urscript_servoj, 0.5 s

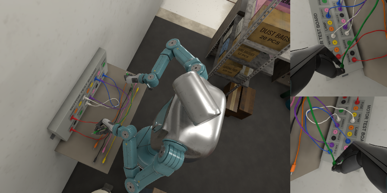R joints 58 50 -91 134 -6 -86 28, 438 -215 180, 54 -57 -62, 73 68 1, 1, tips 14 33 126, 16 54 126, 6 45 63. L joints 17 34 -36 138 -10 -86 -14, 439 224 218, 54 58 -61, -74 67 -1, 0, tips 14 -36 124, 16 -57 126, 6 -45 63. Torso joints 419. Base. Camera 224 421 1346, 3 -42 -91, -92 -37 14
servoj([1.0194, 0.8803, -1.5830, 2.3402, -0.1031, -1.5078, 0.4905]) # right
rq_move(252) # right
set_thumb([0.014, 0.033, 0.126]) # right
set_index([0.016, 0.054, 0.126]) # right
set_middle([0.006, 0.045, 0.063]) # right
servoj([0.2881, 0.5854, -0.6311, 2.4145, -0.1816, -1.4924, -0.2455]) # left
rq_move(254) # left
set_thumb([0.014, -0.036, 0.124]) # left
set_index([0.016, -0.057, 0.126]) # left
set_middle([0.006, -0.045, 0.063]) # left
set_torso([0.419])
set_base([0.000, 0.000, 0.0000])

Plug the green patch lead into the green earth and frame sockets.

servoj([1.1775, 1.1053, -1.6072, 2.2957, 0.0634, -0.9182, 0.2762]) # right
rq_move(255) # right
set_thumb([0.016, 0.047, 0.123]) # right
set_index([0.018, 0.045, 0.123]) # right
set_middle([0.006, 0.045, 0.064]) # right
servoj([0.4848, 0.5351, -0.7200, 2.1675, 0.1071, -1.1804, -0.4539]) # left
rq_move(255) # left
set_thumb([0.015, -0.046, 0.122]) # left
set_index([0.017, -0.048, 0.123]) # left
set_middle([0.006, -0.044, 0.065]) # left
